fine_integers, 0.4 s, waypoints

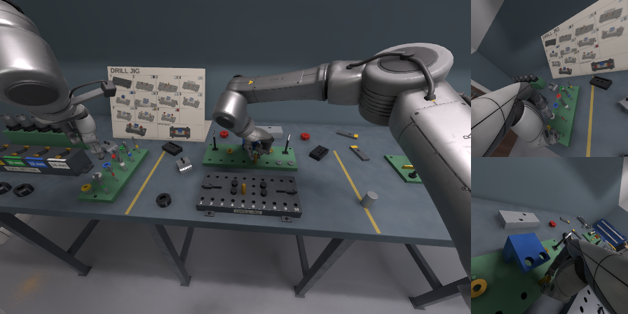R 639 -23 49, 0 0 -100, 51 -86 0, 3, tips 16 36 134, 17 62 136, 7 48 71, -11 46 63. L 461 379 192, 0 0 -100, -71 -70 0, 15, tips 15 -28 134, 16 -73 135, 7 -47 80, -11 -43 71. Base. Head 5 40. Camera 140 9 464, 76 7 -65, 9 -100 0
63918,-2303,4868,-30316,-8233,-2,265,1612,3591,13432,1736,6163,13580,697,4788,7056,-1056,4556,6272,46109,37941,19162,-28996,12074,-17,1522,1490,-2841,13437,1594,-7282,13542,724,-4685,7965,-1059,-4340,7136,0,0,0,865,6990

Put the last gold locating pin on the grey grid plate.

63952,-2314,6162,-30311,-8235,0,0,1633,4190,13288,1830,5550,13388,689,4780,7032,-1055,4566,6275,46119,37931,19161,-29002,12077,-20,1453,1456,-2797,13434,1577,-7228,13532,714,-4617,7920,-1058,-4339,7145,4,5,0,860,6991
